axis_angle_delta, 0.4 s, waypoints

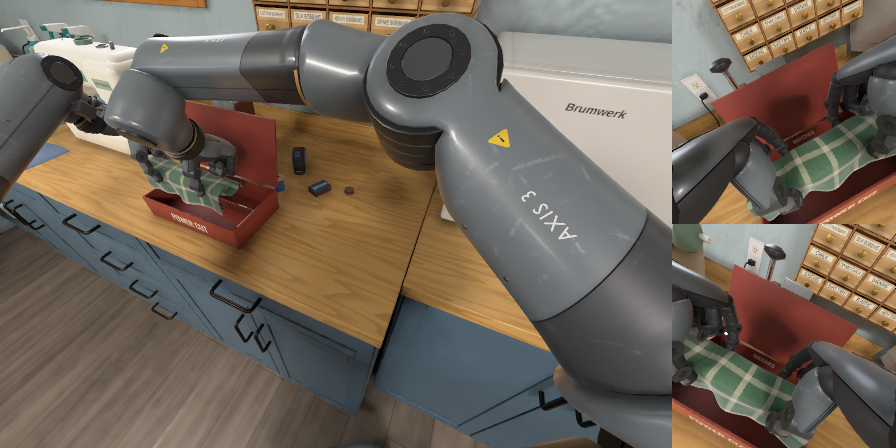R 618 179 1005, 10 21 -97, 84 -54 -3, 28, tips 16 13 124, 26 71 125, 6 44 66, -13 42 59. L 679 279 1007, -15 -19 -97, -84 55 2, 29, tips 16 -12 124, 26 -71 125, 6 -44 67, -13 -42 59. Base. Head -8 45. Camera 131 -11 1333, 70 -10 -71, -14 -99 0

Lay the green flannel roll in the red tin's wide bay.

right position: 0.1 -0.1 -4.1; rotation: 0.08 -0.75 0.65 0.1; gripper: 1.3; thumb: 0.1 0.7 0.0; index: -0.1 -0.7 -0.1; middle: 0.0 0.0 0.0; ring: 0.0 0.0 0.0
left position: 0.2 -0.2 -4.2; rotation: 0.32 0.19 -0.93 0.1; gripper: 1.3; thumb: 0.1 -0.6 0.0; index: -0.1 0.7 -0.1; middle: 0.0 0.0 0.0; ring: 0.0 0.0 0.1
base: 0.0 0.0 0.0
